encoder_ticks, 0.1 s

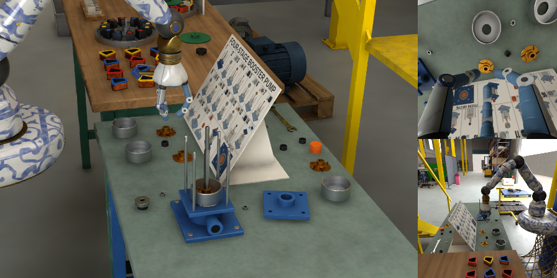R joints 4 32 11 104 -8 45 -35, 517 39 140, -1 0 -100, 69 73 -1, 31, tips 0 -24 147, 20 12 147, -20 12 147. Torso joints 570. Base. Camera 133 -1607 958, 25 85 -47, 96 -28 2
2088,2416,2170,3228,1957,2563,1648,31,0,-24,147,20,12,147,-20,12,147,570,0,0,2048

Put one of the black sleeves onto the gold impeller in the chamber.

2028,2458,2172,3222,1940,2528,1692,30,0,-24,147,20,11,147,-20,11,147,570,0,0,2048
